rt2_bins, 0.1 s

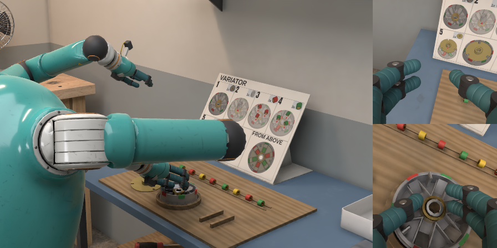R 478 5 61, 79 10 -60, 35 -88 31, 27, tips 0 -23 146, 12 21 146, -12 22 146. L 558 285 292, 80 19 -56, 23 -97 0, 33, tips 0 26 145, 12 -25 147, -12 -25 147. Base. Camera -402 -1140 674, 60 75 -29, 78 -62 0

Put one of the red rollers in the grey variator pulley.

0 128 128 138 128 128 128 200 128 128 128 128 128 128 128 128 128 130 122 122 130 128 126 200 128 125 128 128 132 128 128 132 128 128 128 128
